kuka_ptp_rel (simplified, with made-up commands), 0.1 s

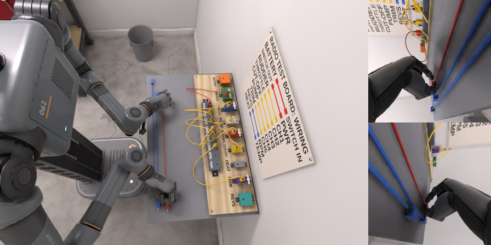R joints 7 50 -66 118 -33 -105 62, 398 -280 17, 4 -76 -65, 98 -11 19, 5, tips 16 32 124, 25 63 125, 6 44 75, -13 40 67. L joints -8 14 -51 103 -63 -98 40, 392 175 17, 1 77 -63, -98 -12 -17, 7, tips 17 -30 124, 25 -63 125, 6 -44 74, -13 -40 67. Torso joints 715. Base. Camera 418 -299 850, 7 38 -92, 100 -7 5

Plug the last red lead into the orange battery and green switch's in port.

R: GRIP(0.0)
R: SET_thumb({thumb_x -0.3, thumb_y 0.9, thumb_z 0.1})
R: SET_index({index_x -0.5, index_y -1.2, index_z 0.2})
L: PTP_REL {A1 -0.02, A2 0.02, A3 -0.02, A4 0.05, A5 -0.02, A6 -0.02, A7 0.00}
L: GRIP(0.4)
